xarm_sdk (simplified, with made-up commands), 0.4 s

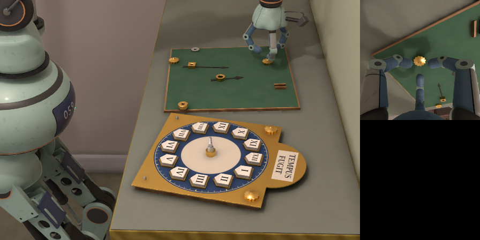R 582 222 37, -1 0 -100, -74 -68 1, 35, tips 0 -26 133, 22 13 132, -22 13 133. Base. Camera 597 -1147 781, -16 80 -57, 99 16 -5
arm.set_servo_cartesian([581.8, 221.5, 36.6, 179.5, 0.7, -47.4])
arm.set_gripper_position(211)
arm.move_thumb(0.0, -25.5, 132.8)
arm.move_index(22.4, 13.0, 132.4)
arm.move_middle(-22.1, 12.6, 132.8)
base.move(0.0, 0.0, 0.0)

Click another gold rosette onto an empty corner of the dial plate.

arm.set_servo_cartesian([582.2, 222.6, 12.5, 179.3, 0.4, -50.7])
arm.set_gripper_position(213)
arm.move_thumb(0.0, -25.3, 133.0)
arm.move_index(22.4, 13.1, 132.3)
arm.move_middle(-22.1, 12.5, 132.9)
base.move(-0.1, 0.2, 0.0)
